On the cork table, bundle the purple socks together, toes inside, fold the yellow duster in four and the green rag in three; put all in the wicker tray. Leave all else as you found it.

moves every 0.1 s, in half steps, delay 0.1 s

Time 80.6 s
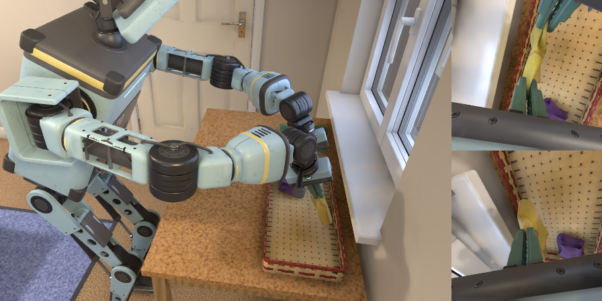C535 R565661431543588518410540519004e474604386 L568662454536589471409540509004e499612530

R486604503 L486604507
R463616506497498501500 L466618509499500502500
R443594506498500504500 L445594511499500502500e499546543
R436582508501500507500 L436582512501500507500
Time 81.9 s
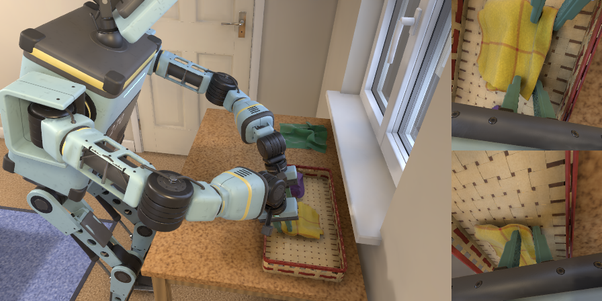C535 R546698433534592518406531517021e469621382 L550699458527592472406531511020e496631538

R487476505503498514500 L487476499503502514500
R473446508505498528500 L472448499503504529500
R466416507505498528500e507452494 L465418500505504530500
R462410508504496526503e502448490 L463410506504502526503
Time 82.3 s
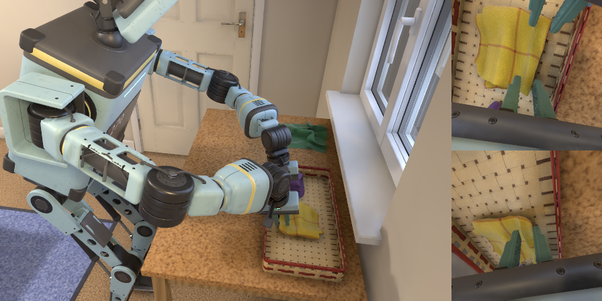C535 R542690435521595521403518517021e470618382 L546691458514595473402518513020e497628537

R473430512502494520500 L471428516505500519500
R486460522497494516503 L483460534504498515506
R499482543491490511500 L496484566509490510500e510484548
R506488561488484508504 L509490597514484508504
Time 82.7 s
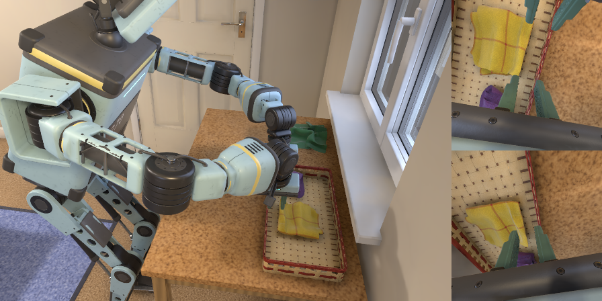C535 R538677438507597522401504513026e471609382 L540678463501597477401504512026e499621541

R507494575485480504500 L513492618515482506500
R512496579484480502504 L515496624516480504504
R512498579484480502500 L517498624516480503500e494488580
R510500574484480502500 L516500616515482500500e494484571
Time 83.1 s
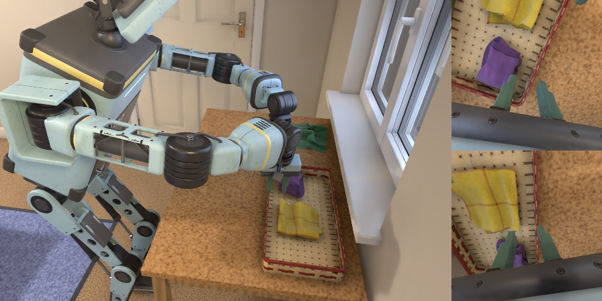C535 R540676455501599511400501497034e479608399 L543676489500599489400500497034e500619557

R506500546 L509500571511488500500
L503500523
R500500496500500500500
L500500496
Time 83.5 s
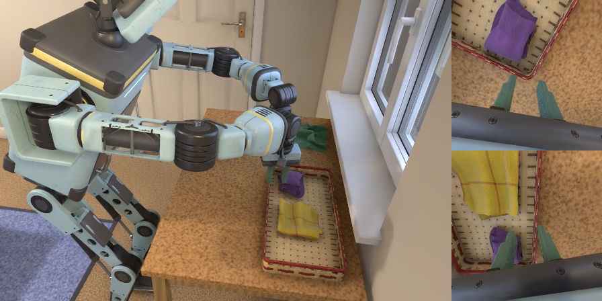C535 R541676463499600505400500491034e483608412 L545676502500600495400500490034e499617567

hold
hold
R502500501
R502500501 L500500500
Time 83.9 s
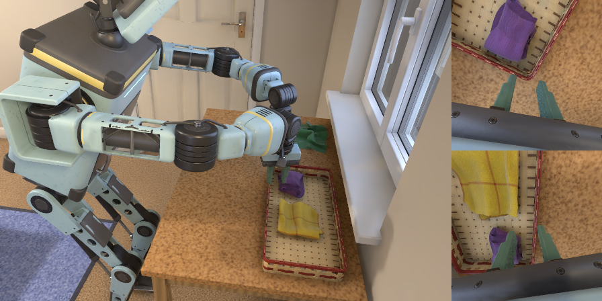C535 R541676463499600505400500490034e483607412 L545676502500600495400500490034e499617567

R499500502
hold
hold
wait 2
B500503500
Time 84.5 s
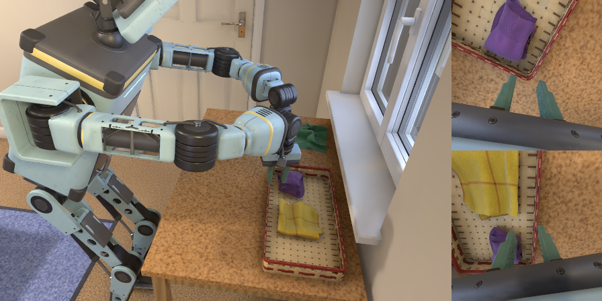C535 R541676463499600505400500490034e483608412 L545676502500600495400500490034e499617567

B500507500
B501510500
L501502503 B501513500
B501516500
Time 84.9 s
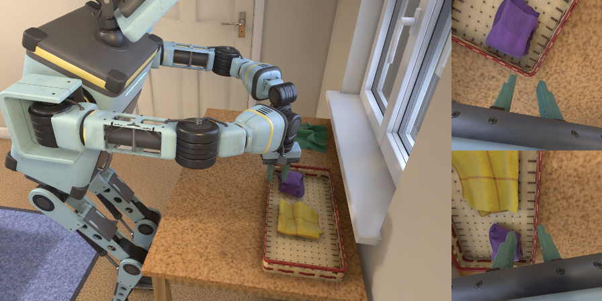C535 R541676467499600505400500490034e483608415 L546676505500600495400500490034e500617570

B501519500
B501522500
B502525499
B502527499
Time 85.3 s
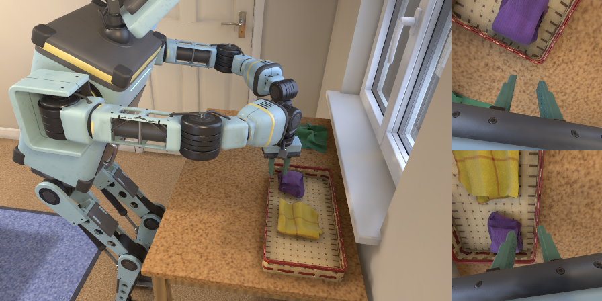C535 R543676475499600506400500490034e485608423 L548676514500600495400500490034e501617578

B502529500
B502531500
B502533500
B502535500
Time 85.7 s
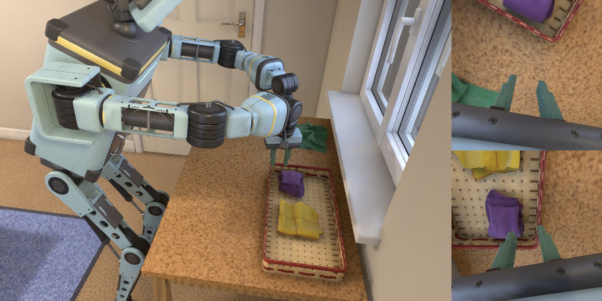C535 R546676488499600505400500490034e487608435 L551676527500600495400500491034e504617590

B502536500
B502537499
B502538499
B502538500
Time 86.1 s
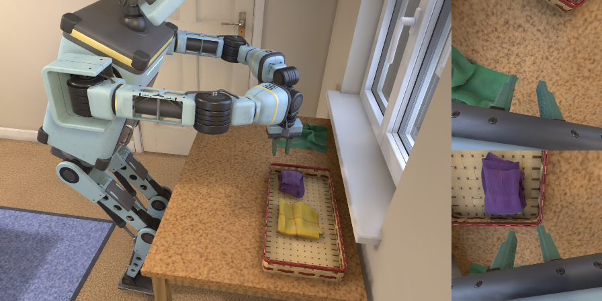C535 R549676504499600505400500491034e491608451 L554676542500600495400500491034e508617606

B503538500
B503538500
B502538500
B502537500
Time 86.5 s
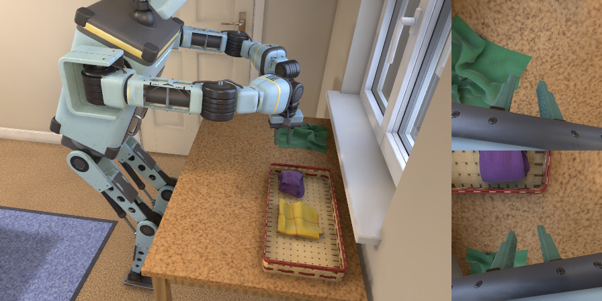C535 R553676520499600505400500491034e494607468 L558676559500600495400500491034e511617622

B502536499
B502535499
B502534500
B502531500
